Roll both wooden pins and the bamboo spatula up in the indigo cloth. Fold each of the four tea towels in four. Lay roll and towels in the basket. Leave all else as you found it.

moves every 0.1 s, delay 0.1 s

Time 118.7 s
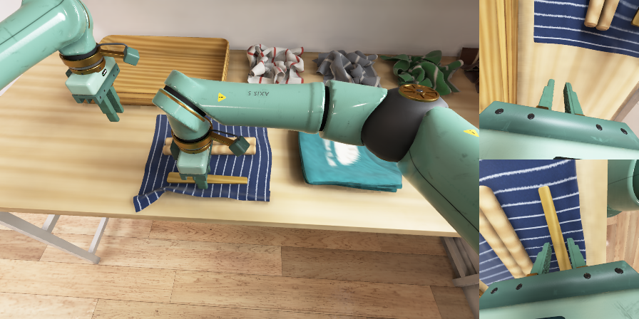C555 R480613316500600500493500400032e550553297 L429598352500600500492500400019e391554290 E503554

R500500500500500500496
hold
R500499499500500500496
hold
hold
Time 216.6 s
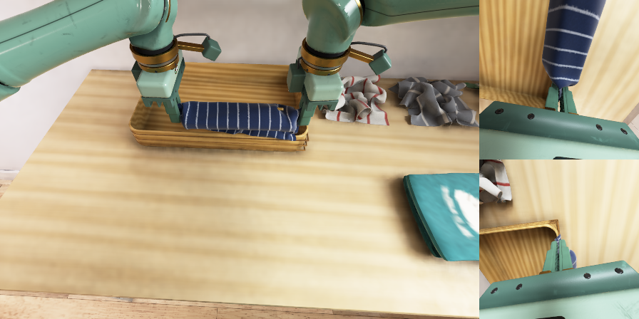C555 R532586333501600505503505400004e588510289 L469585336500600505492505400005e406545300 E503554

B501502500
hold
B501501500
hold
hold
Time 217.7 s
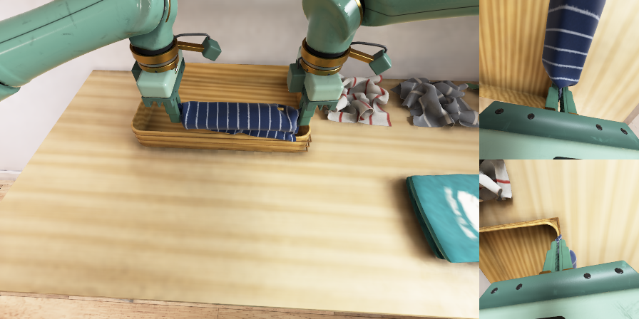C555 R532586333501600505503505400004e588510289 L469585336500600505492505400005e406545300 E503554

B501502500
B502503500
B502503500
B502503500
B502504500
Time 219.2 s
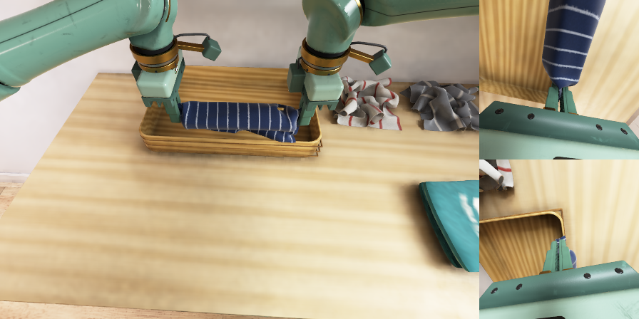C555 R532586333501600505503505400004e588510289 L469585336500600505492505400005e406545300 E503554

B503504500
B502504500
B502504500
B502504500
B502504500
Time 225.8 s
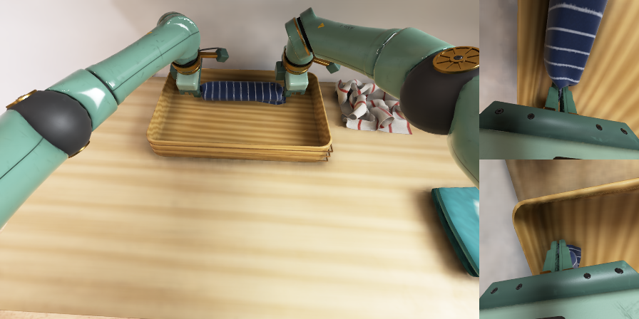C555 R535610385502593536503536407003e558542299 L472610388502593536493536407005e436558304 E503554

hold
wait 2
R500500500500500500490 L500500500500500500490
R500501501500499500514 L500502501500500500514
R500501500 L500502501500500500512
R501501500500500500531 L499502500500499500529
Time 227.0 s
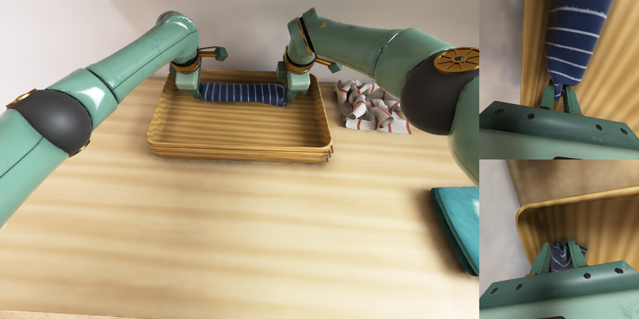C555 R537610385502593536504535407034e559542299 L471609389503593536493536407027e435558305 E503554

R510496499 L487501500
R507492497 L490496498
R503487495 L494490495
R502480492 L497480493
R502475489 L498474491
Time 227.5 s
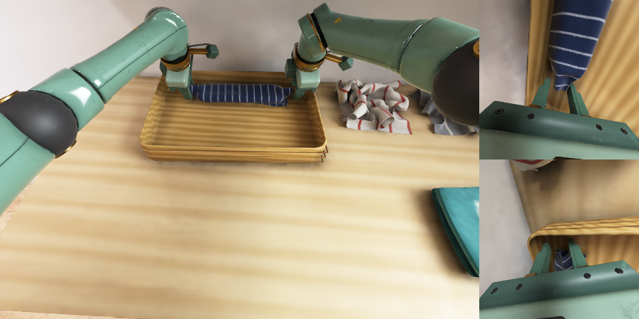C555 R541607384502593536504536407034e567538299 L467607387502594535493535407034e430558304 E503554

R501469487 L499469488
R500469486500500500500 L499468487
R500480491 L498479492
R500493496 L499492497
hold
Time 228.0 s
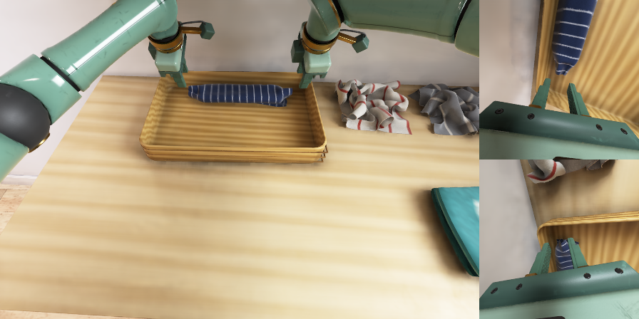C555 R541593379502593537504536407034e575526297 L465593382502593536493536407034e423555304 E503554

R500500500
R499499497499500500497 L502499497500500500497
R494497485497501503500 L510497486498500500500
R490494473495503506496 L519495475495500500497
R489493467494503507500 L524493469493500500500
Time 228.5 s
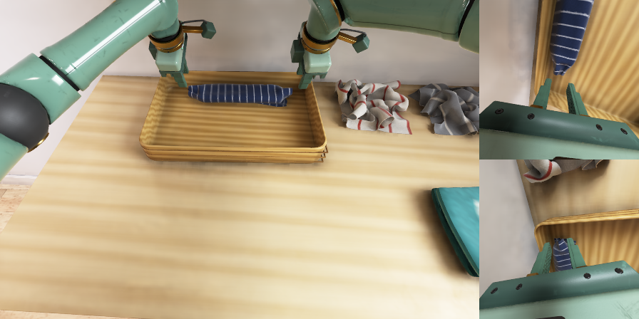C555 R540593375501594534502534406031e577525296 L467593379502594534493534406031e423555303 E503554

R489494466493503508497 L525493468493500500496
R488493466492503508500 L524493468493500500500
R489494468493503507500 L522493471493500500500
R493496480496502504500 L514495482
L505498493
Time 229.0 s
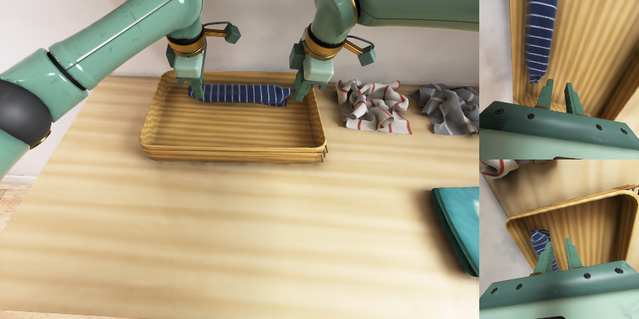C555 R534590358489597523493522403024e587520292 L480590363502597522493522403023e424553304 E503554

L500500498499500500500
hold
hold
R500499499 B500495500
B500485500
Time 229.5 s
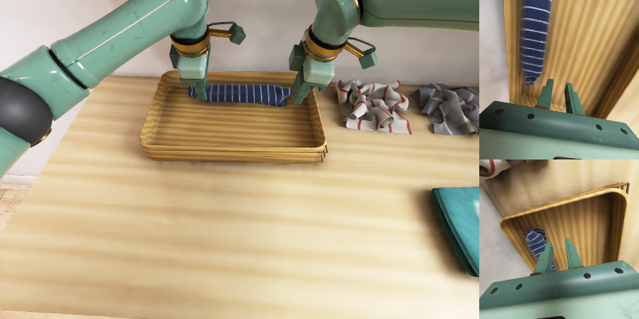C555 R533589357488597522492521403024e587520292 L481589361501598521493521402023e425553305 E503554

B500475500
B500467500
B500458500
B500451500
B500444500
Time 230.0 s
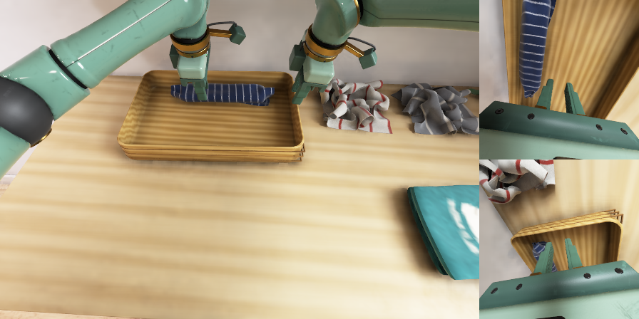C555 R533589356488597522492521403024e588520292 L481589361502598521493521402023e425553305 E503554

B500440500
B500438500
B500437500
B500438500
B500440500
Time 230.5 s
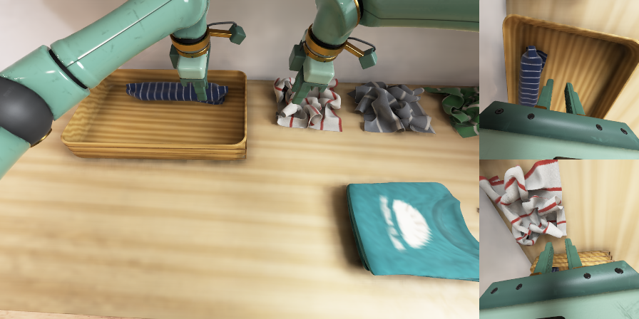C555 R533589356488597522492521403024e587520292 L481589361501598521493521402023e425553305 E503554

B500445499
B500451500
B500458500
B500467500
B500476500
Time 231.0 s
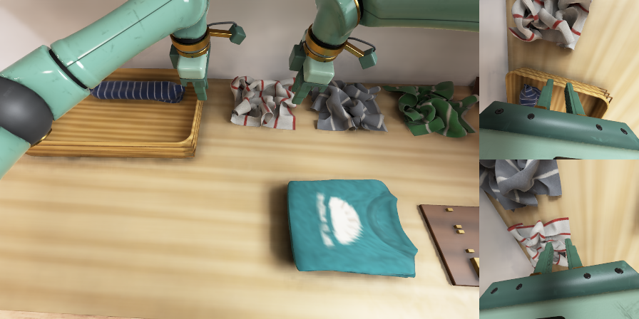C555 R533589357488597522492521403024e587520292 L480589361501598521493521402023e424553305 E503554

B500486500
hold
hold
hold
hold
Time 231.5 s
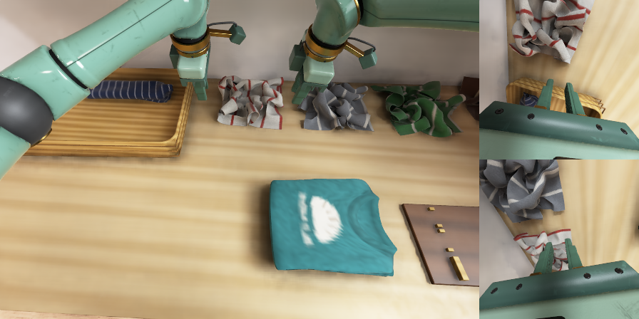C555 R533589356488597522492521403024e588520292 L481589361501598521493521402023e425553305 E503554

hold
hold
R498504500499500499500 L499500499499493498500
R496509500497501499500 L499501498498486497503
R496511500497501499500 L499501498497483497500
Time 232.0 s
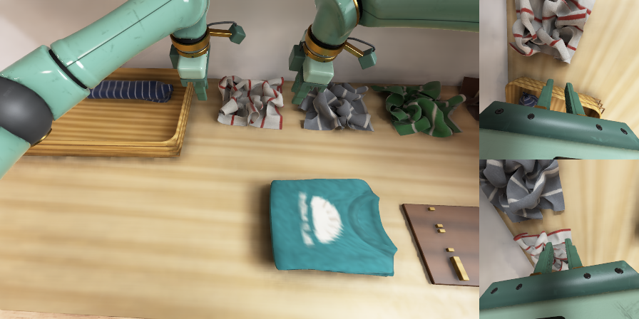C555 R533590357489597521492520402024e587521293 L481589361502598520498520402023e425553305 E503554

R496511500497500498497 L499501498497483496500
R497510500497500498497 L500501498498484496500
R496509500497501499500 L499502498498483497500
R496509500497501499500 L500502498497483497500
R496510499497501498500 L500501498497484496503
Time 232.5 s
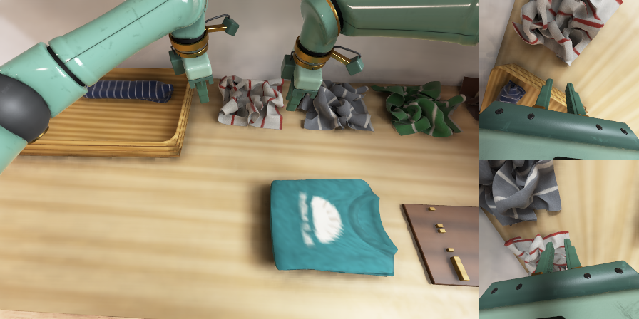C555 R531596357491599515491514401021e581524295 L480591360502599516531514406026e424552305 E503554

R497509500497501498500 L500501499497484496500
R497508500497500499500 L500502498497483496500
R498509500497500499500 L501502498497484497500
R497509499498501498500 L500502498498484497500
R497508500498501498500 L500502498497483497500
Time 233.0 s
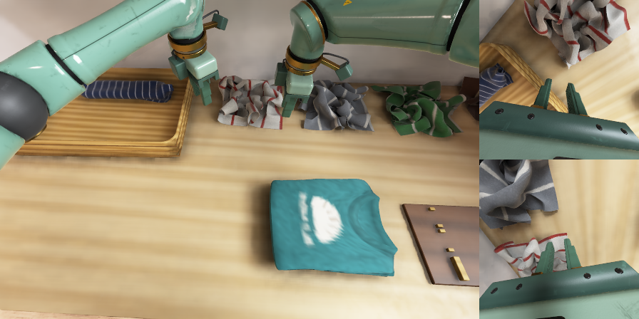C555 R529602357494599508490508401021e575528297 L480592360505599511559506420029e424551305 E503554

R498508500498500499500 L500502498496483497500
R498508500499500499500 L501502499496484497503
R498507500499500499500 L501502498497484498500
R498507500499500499500 L501502498497484498500
R498507500499500499500 L501502498496484497500
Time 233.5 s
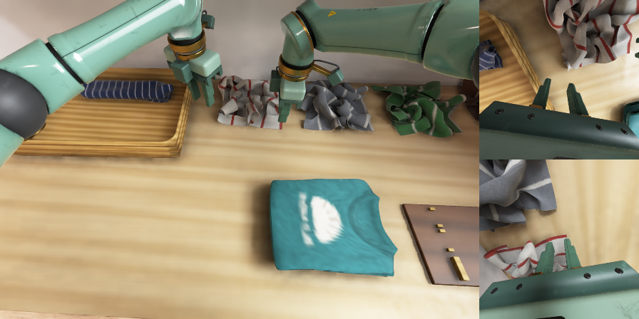C555 R527607357497600505490505401021e571531298 L481594359507600506582498443032e424550305 E503554

R498507500498500499500 L501503498496484497500
R498506500 L501503498496483498500
R498506499499500499500 L502503499496483498500
R499507499499500499500 L502503499496484498500
R499506500499500499500 L502503498496484497500
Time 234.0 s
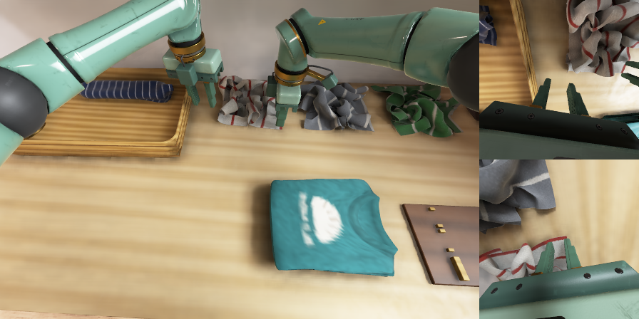C555 R526611358498600502490502401021e567534299 L481595358511599502596490472032e425550305 E503554

R499505500499500499500 L502503498497484497500
R499503500499500499500 L501502499498490499500
hold
hold
hold
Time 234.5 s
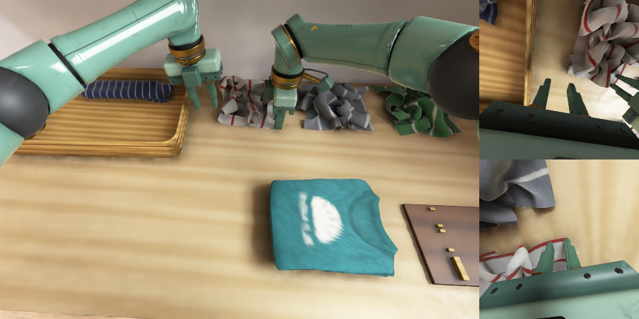C555 R526613358500600500490500401021e564537299 L482597358514599499599486494032e425550305 E503554

hold
L500499499
R501499499
R502499499
hold
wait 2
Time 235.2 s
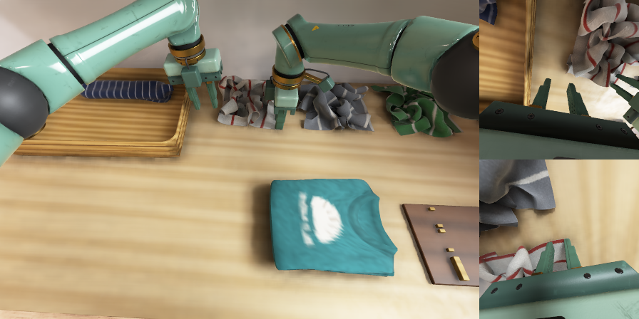C555 R526613358500600500490500401021e564537299 L482597358514599499599486494032e425550305 E503554

R499500499
R500501499
R500502500
R500503500
R500503499500500500497
hold
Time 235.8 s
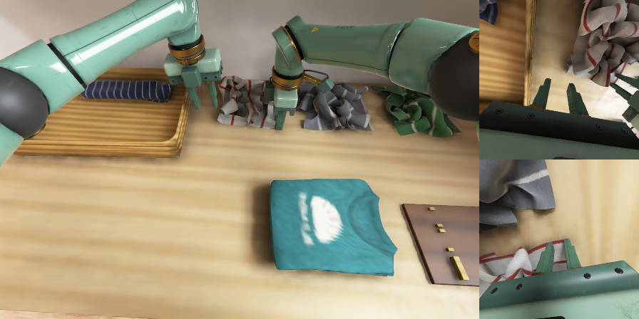C555 R526614358500600500490500401021e564537299 L482597358514599499599486494032e425550305 E503554

hold
R500503499
R500503499500500500497
hold
R500502499499500500496
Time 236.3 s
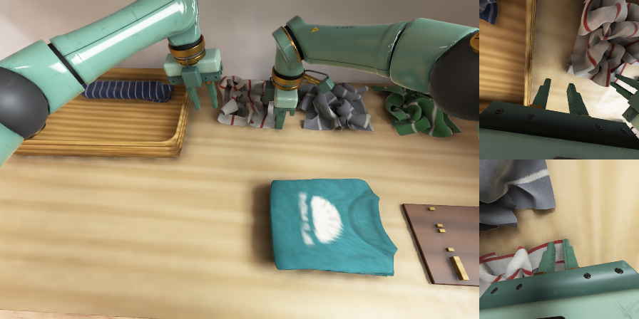C555 R526614358500600501490501401016e564537299 L482597358514599499599486494032e425550305 E503554

hold
hold
R500503498
R500503499500500500494
R500503499500500500494
R500502499500500500495
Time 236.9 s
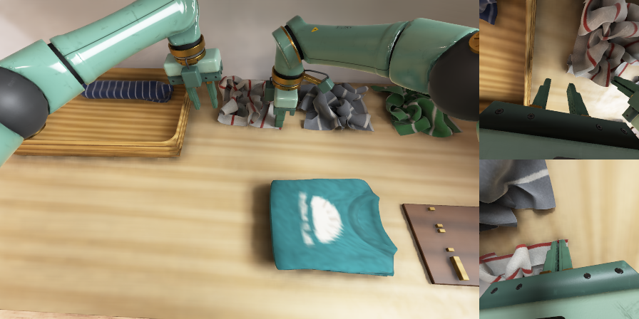C555 R526614358500600500490500401003e564537299 L482597358514599499599486494032e425550305 E503554

hold
R500503499
hold
R500502499
hold
R500503499
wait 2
R500502499
hold
R500503499
hold
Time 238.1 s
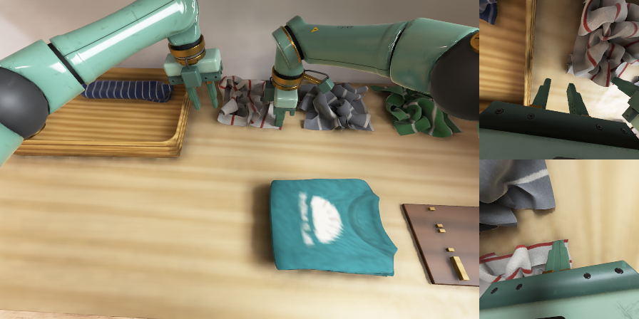C555 R526614358500600500489500401000e564537299 L482597358514599499599486494032e425550305 E503554

hold
R501496500
R501493499499499499518
R501495500
R501498501500500500519
R501499502
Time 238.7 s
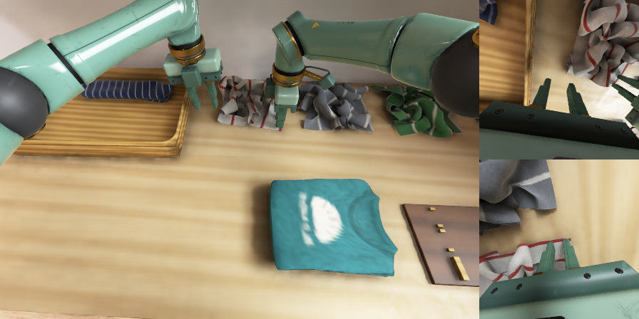C555 R527612358500600500490500400032e564536299 L482597358514599499599486494032e425550305 E503554

R501500502
R501502501
R501503500
R500502500
hold
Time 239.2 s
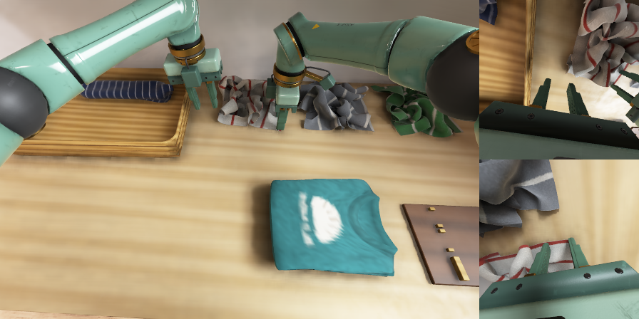C555 R527613359500600500490500400036e563537299 L482597358514599499599486494032e425550305 E503554

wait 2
R500500499
R500502499
R500503500
R500503500
R500504499
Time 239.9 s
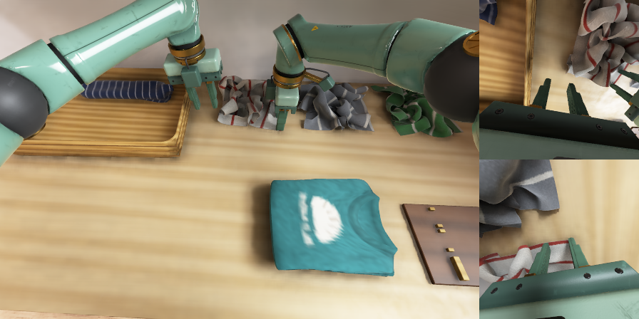C555 R527614359500600500490500400036e563538299 L482597358514599499599486494032e425550305 E503554

hold
R500503499499500500495
hold
hold
hold
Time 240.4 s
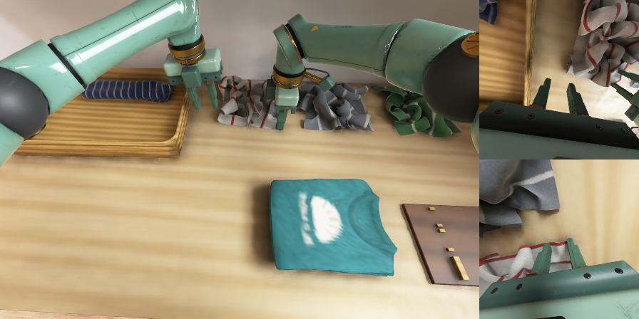C555 R527614359500600500490500400031e563538299 L482597358514599499599486494032e425550305 E503554

R500503499500500500497
R500503499500500500497
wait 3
R500504498
hold
R500503498499499500497
R500503498499499500490
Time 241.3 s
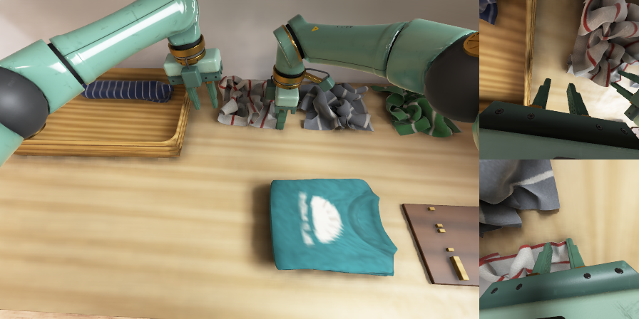C555 R527614359500600501490501401029e563538300 L482597358514599499599486494032e425550305 E503554

R500503499499500500505
R500503499499500500505
hold
hold
hold
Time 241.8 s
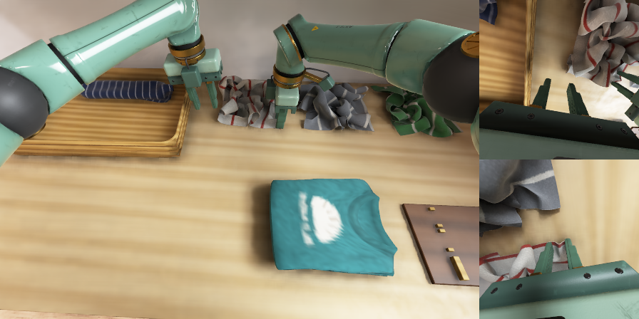C555 R527614359500600500491500400024e563538299 L482597358514599499599486494032e425550305 E503554

R500504498500500500496
hold
hold
R501503498
R501503498499500499496
hold
